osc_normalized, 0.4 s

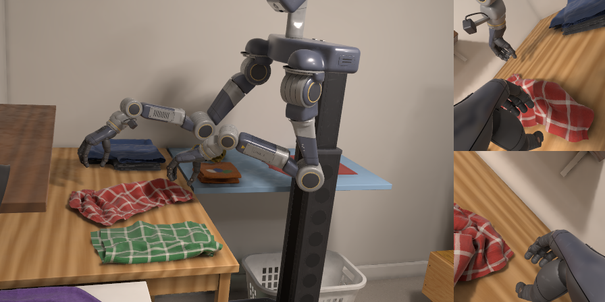R 680 -125 926, 10 2 -100, 96 25 10, 40, tips 15 19 124, 21 74 126, 4 74 125, -13 75 122, -28 77 109. L 395 23 915, 17 -11 -98, -82 54 -21, 40, tips 15 -19 124, 21 -75 125, 4 -74 125, -12 -75 121, -27 -77 109. Base. Camera 766 1638 1493, -30 -92 -27, -96 28 9

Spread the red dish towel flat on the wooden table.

[0.036, 0.062, -0.044, -0.008, 0.018, 0.008, 0.17, 0.000, 0.000, 0.000, 0.000, 0.000, 0.000, 0.000, 0.000, 0.000, 0.000, 0.000, 0.000, 0.000, 0.000, 0.000, 0.116, 0.126, 0.190, 0.001, 0.002, 0.130, 0.16, 0.000, 0.000, 0.000, 0.000, 0.000, 0.000, 0.000, 0.000, 0.000, 0.000, 0.000, 0.000, 0.000, 0.000, 0.000, 0.000, 0.000, 0.000]
